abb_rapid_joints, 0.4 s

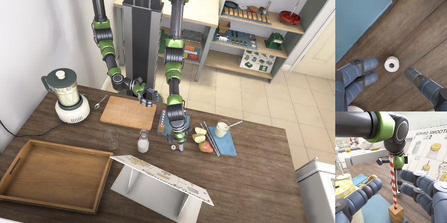R joints -32 3 78 95 -59 -11, 502 204 185, 63 77 0, 77 -63 0, 25, tips 0 -22 146, 12 21 147, -12 21 147. L joints 11 27 60 -20 -56 -144, 656 360 43, -6 -5 -100, 76 64 -8, 38, tips 0 28 145, 12 -27 146, -12 -27 147. Torso joints 666. Base. Camera 1220 290 1010, -63 0 -78, -15 98 12
T_ROB_R: MoveAbsJ [-31.9,3.3,77.8,95.3,-59.2,-10.5], vmax, fine, tool0;
T_ROB_R: g_MoveTo 25.3;
T_ROB_R: Set_thumb [0.0,-21.7,145.6];
T_ROB_R: Set_index [11.5,20.6,146.7];
T_ROB_R: Set_middle [-11.5,20.7,146.6];
T_ROB_L: MoveAbsJ [11.1,26.8,59.8,-19.8,-56.0,-144.5], vmax, fine, tool0;
T_ROB_L: g_MoveTo 37.6;
T_ROB_L: Set_thumb [0.0,27.7,145.3];
T_ROB_L: Set_index [11.5,-27.4,146.2];
T_ROB_L: Set_middle [-11.5,-26.6,146.6];
Set_torso [665.9];
Set_base [0.0,0.0,0.0];

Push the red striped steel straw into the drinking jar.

T_ROB_R: g_MoveTo 25.6;
T_ROB_R: Set_thumb [0.0,-22.0,145.7];
T_ROB_R: Set_index [11.5,20.7,146.8];
T_ROB_R: Set_middle [-11.5,21.1,146.7];
T_ROB_L: MoveAbsJ [11.2,27.5,55.1,-20.7,-52.2,-142.9], vmax, fine, tool0;
T_ROB_L: g_MoveTo 24.2;
T_ROB_L: Set_thumb [0.0,19.8,145.3];
T_ROB_L: Set_index [11.5,-21.3,146.2];
T_ROB_L: Set_middle [-11.5,-18.9,146.6];
